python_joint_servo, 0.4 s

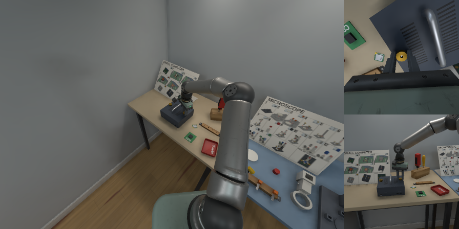R joints 26 55 44 81 -41 60 -85, 652 -3 92, 0 0 -100, 94 35 0, 24. Torso joints 587. Head -5 46. Camera 13 143 740, 69 -6 -72, -8 -100 0
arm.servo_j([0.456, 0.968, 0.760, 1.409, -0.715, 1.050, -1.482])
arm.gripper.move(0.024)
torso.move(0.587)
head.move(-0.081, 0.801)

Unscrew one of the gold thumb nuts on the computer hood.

arm.servo_j([0.531, 1.042, 0.919, 1.407, -0.859, 1.125, -2.168])
arm.gripper.move(0.017)
